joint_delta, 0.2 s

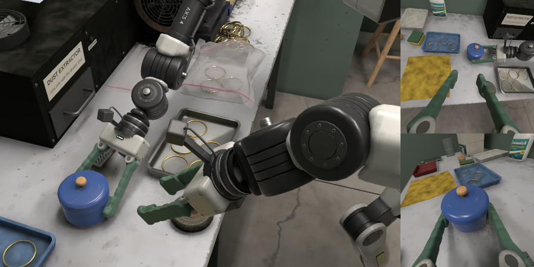R joints -54 137 44 81 17 -7 -79, 829 -294 29, 77 45 -45, 50 -87 0, 94. L joints 143 10 -110 81 -34 4 114, 746 -93 205, 40 -57 -72, -82 -57 0, 50. Torso joints 306. Camera 895 316 751, -34 -64 -68, -89 46 1

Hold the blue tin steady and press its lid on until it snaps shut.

R490497497473512521502490 L500501500501500500500500
